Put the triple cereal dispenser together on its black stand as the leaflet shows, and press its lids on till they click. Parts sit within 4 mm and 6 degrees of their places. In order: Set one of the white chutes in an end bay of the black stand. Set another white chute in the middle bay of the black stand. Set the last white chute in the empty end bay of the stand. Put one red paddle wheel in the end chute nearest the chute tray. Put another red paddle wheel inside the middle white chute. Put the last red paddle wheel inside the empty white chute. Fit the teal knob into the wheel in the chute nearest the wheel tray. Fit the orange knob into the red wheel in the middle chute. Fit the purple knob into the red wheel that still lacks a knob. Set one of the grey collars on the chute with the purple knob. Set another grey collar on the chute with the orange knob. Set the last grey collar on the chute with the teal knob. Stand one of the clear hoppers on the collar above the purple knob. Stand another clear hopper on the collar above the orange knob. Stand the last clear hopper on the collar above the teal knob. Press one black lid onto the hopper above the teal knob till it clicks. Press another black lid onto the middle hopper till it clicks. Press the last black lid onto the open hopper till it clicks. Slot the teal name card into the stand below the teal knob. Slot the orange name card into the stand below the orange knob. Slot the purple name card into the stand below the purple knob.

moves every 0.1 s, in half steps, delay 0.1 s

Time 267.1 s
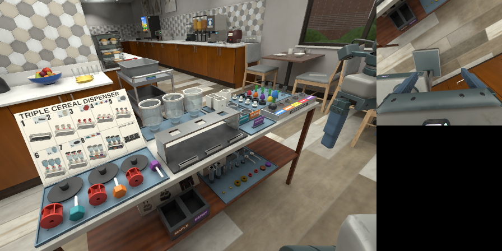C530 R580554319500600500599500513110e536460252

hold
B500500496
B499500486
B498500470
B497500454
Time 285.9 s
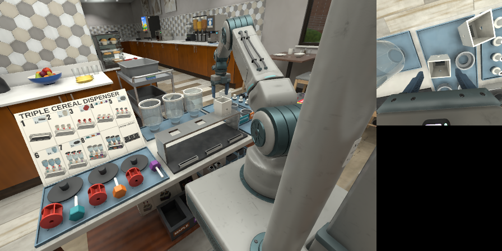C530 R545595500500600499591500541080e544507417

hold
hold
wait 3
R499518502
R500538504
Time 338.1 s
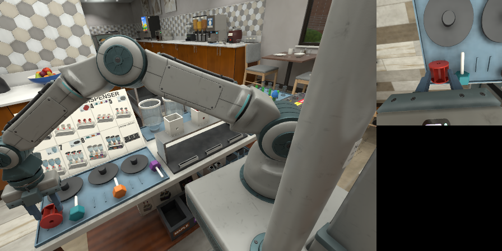C530 R387612331495600497584506553042e466514348

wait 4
R500500500500500500492
hold
hold
R504476502
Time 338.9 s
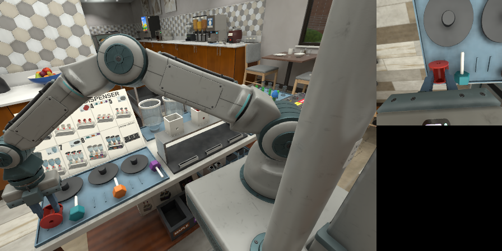C530 R387612331494600497584507553027e466513349

R508454506
R522436519
R543436532501500498500
R558438546
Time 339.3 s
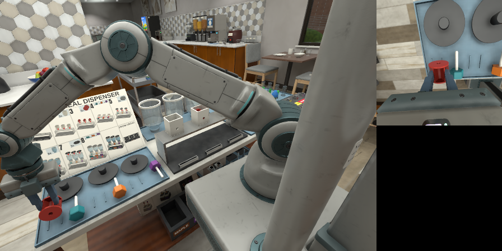C530 R390603333494600497584507553027e470508350

R570442555e559430539
R576448560
R581452564502500496500
R583456563
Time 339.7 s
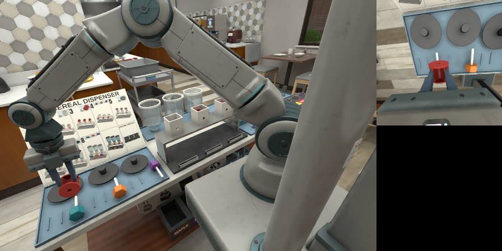C530 R404592344495600497584506553027e481493357

R584458566
R586460567499500497500
R585460569
R586462567
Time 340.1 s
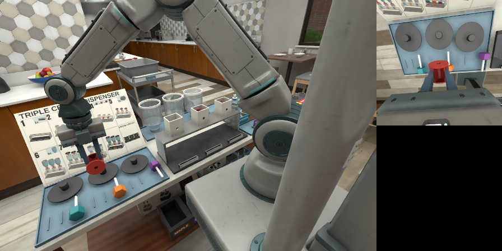C530 R419585356496600498585505553027e496481361

R586462567502500496500
R586462567
R584462566
R585462569501500498500
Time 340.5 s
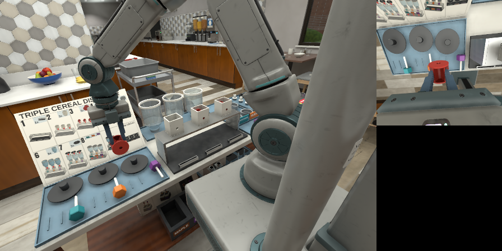C530 R437577369497600498585503553027e512472363

R585462569
R586462567502500496500
R584462566
R585464569
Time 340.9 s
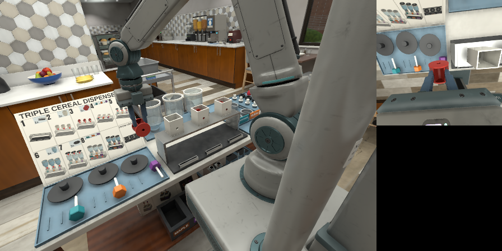C530 R456569384499600499585502553027e526466360

R585466569501500498500
R583468565
R576474560502500496500
R562484547
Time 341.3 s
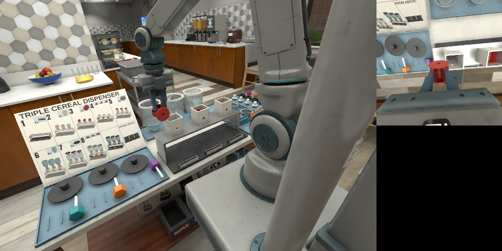C530 R473562397499600499585501553027e536462354

R544496535
R524512520
R509522509
R500518500
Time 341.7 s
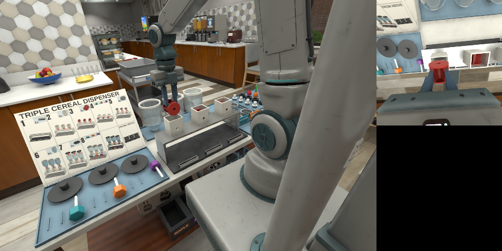C530 R481562403501600499585500553027e539462353

hold
hold
hold
hold
hold
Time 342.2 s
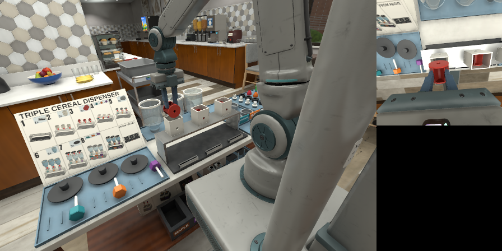C530 R481564403501600499585500553027e539462354

hold
R500510504
R499520508
R499530506
R501534503
R502536501
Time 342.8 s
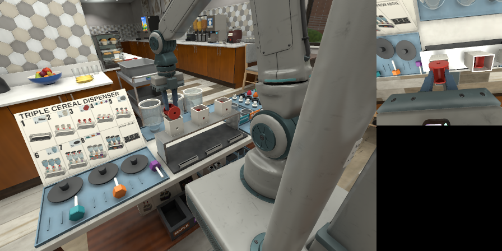C530 R481566404501600499585500553027e537463357

R500534500
R500534500
R500534500
R500536500
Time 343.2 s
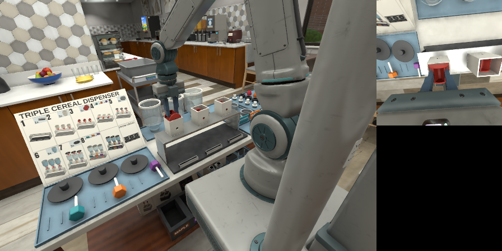C530 R481574404501600499585500553027e535464360

R500536500e494508524
R500532500e497508523
R502526501
R500514500
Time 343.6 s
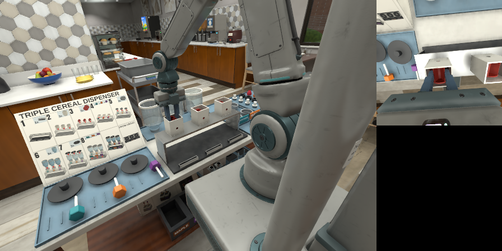C530 R481582404501600499585500553027e534466365

hold
hold
R500504500500500500510
R500504500500500500505
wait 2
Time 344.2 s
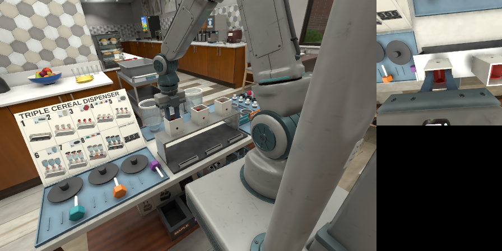C530 R481583404501600500585500553027e533466366

hold
hold
hold
hold
